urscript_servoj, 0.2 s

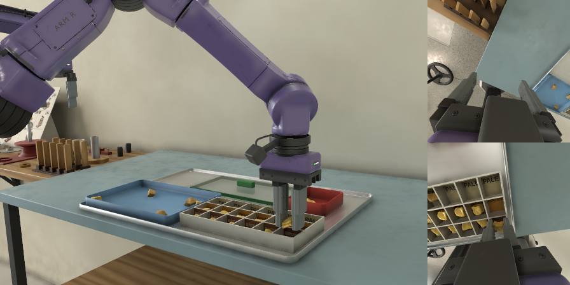R joints 153 35 -60 91 26 -55 -41, 264 -685 52, 0 1 -100, -31 -95 0, 22. L joints 136 -9 28 57 16 -96 57, 586 38 230, 0 0 -100, 0 -100 0, 94. Torso joints 684. Base. Camera -494 -815 327, 93 33 -17, 33 -94 -3
servoj([2.6620, 0.6178, -1.0492, 1.5872, 0.4522, -0.9545, -0.7210]) # right
rq_move(197) # right
servoj([2.3707, -0.1491, 0.4811, 0.9870, 0.2775, -1.6837, 1.0001]) # left
rq_move(0) # left
set_torso([0.684])
set_base([0.000, 0.000, 0.0000])

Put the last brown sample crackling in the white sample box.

servoj([2.6592, 0.6266, -1.0454, 1.5922, 0.4480, -0.9294, -0.7328]) # right
rq_move(156) # right
set_base([0.000, 0.000, 0.0001])
